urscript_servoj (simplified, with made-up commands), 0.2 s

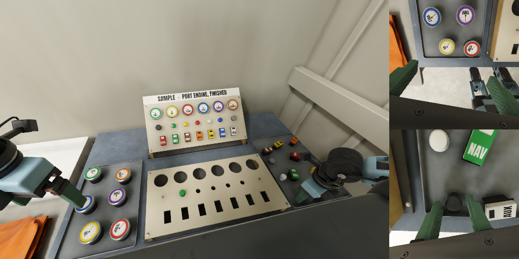R joints 75 96 -97 128 -109 63 22, 248 -447 889, 1 0 -100, 25 -97 0, 38. L joints 97 62 -66 139 104 -104 64, 286 250 1120, -1 0 -100, -24 -97 1, 110. Torso joints 503. Base. Head -11 44. Camera 114 -16 1432, 71 -14 -69, -20 -98 0
right: servoj([1.3165, 1.6697, -1.6870, 2.2334, -1.9110, 1.1023, 0.3871])
right: rq_move(166)
left: servoj([1.6944, 1.0856, -1.1606, 2.4213, 1.8221, -1.8201, 1.1208])
left: rq_move(0)
set_torso([0.503])
set_base([0.000, 0.000, 0.0000])
set_head([-0.1996, 0.7624])

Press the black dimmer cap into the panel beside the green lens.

right: servoj([1.3157, 1.6674, -1.6870, 2.2312, -1.9117, 1.1009, 0.3872])
set_base([0.000, 0.000, 0.0001])
set_head([-0.1997, 0.7612])
